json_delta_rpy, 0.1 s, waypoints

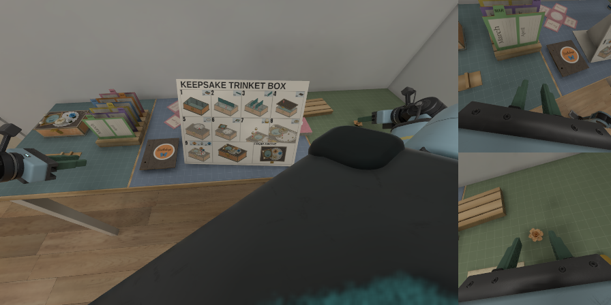R 268 -850 57, 59 -34 -73, -49 -87 0, 55. L 660 184 119, 34 -60 -73, -87 -49 0, 27. Base. Head -34 53. Camera 159 -42 536, 50 -34 -80, -56 -83 0

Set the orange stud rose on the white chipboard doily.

{"right": {"position": {"x": 16.5, "y": -11.3, "z": -25.0}, "rotation": {"roll": 0.0, "pitch": 0.1, "yaw": 0.0}}, "left": {"position": {"x": 0.9, "y": 0.3, "z": -0.5}, "rotation": {"roll": 0.6, "pitch": 0.4, "yaw": 0.3}}, "base": {"forward": -0.2, "left": -0.4, "turn_left": 0.0}, "head": {"pan": 0.4, "tilt": 0.0}}
